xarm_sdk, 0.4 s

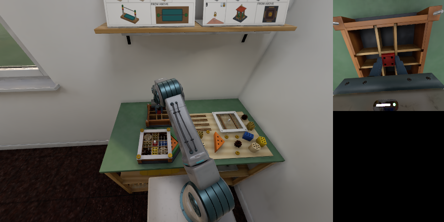R 675 158 75, 1 0 -100, 2 100 0, 32. Base. Camera 4 144 772, 69 -5 -72, -7 -100 0
arm.set_servo_cartesian([675.0, 157.5, 75.0, -179.9, 0.9, 179.0])
arm.set_gripper_position(250)
base.move(0.0, 0.0, 0.0)

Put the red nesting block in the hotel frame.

arm.set_servo_cartesian([675.0, 157.6, 75.0, -179.9, 0.8, 179.0])
arm.set_gripper_position(366)
base.move(0.2, 0.0, 0.0)
